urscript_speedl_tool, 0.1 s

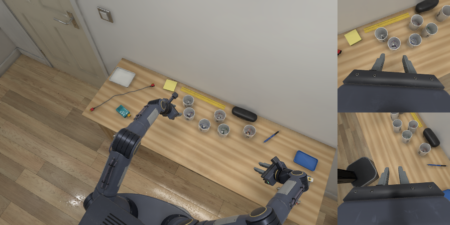R 388 1260 291, -42 79 45, 73 0 68, 26. L -4 1308 621, 43 85 30, 56 1 -83, 50. Camera 1502, -3 91 42, 100 4 0

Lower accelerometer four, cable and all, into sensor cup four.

speedl(in_tool([0.000, 0.000, 0.000, 0.00, 0.00, 0.00]), a=5) # right
rq_move(195) # right
speedl(in_tool([-0.035, -0.003, -0.124, -0.02, 0.18, -0.02]), a=5) # left
rq_move(139) # left
